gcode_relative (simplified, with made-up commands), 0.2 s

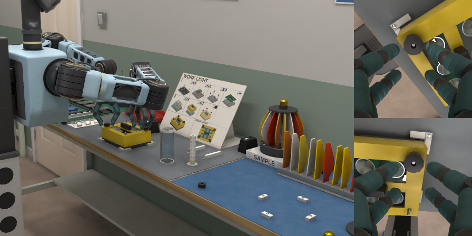R 481 -20 90, 1 0 -100, 10 -99 0, 31, tips 19 -24 131, 19 23 131, -19 23 131, -19 -23 131. L 392 100 89, 0 0 -100, 85 -52 0, 31, tips 18 24 131, 19 -23 131, -19 -23 131, -19 23 131. Base. Camera -575 -1484 604, 62 74 -26, 77 -64 2

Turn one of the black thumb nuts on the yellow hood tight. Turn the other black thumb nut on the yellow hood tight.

T1 G91 G1 X3.4 Y-6.3 Z-0.7 A-0.2 B0.3 C23.2 S30.9
T2 G91 G1 X8.3 Y-0.9 Z0.6 A0.0 B0.0 C23.9 S31.0
